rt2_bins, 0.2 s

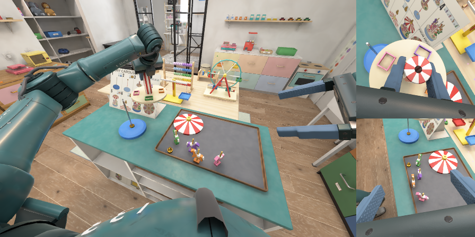R 365 -178 399, 35 73 -58, 94 -29 20, 110. L 619 267 344, 49 41 -77, 65 -76 0, 33. Base. Camera 112 16 560, 74 14 -66, 19 -98 0

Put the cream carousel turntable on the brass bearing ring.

0 128 128 128 128 128 128 0 121 154 136 128 128 157 205 128 128 128
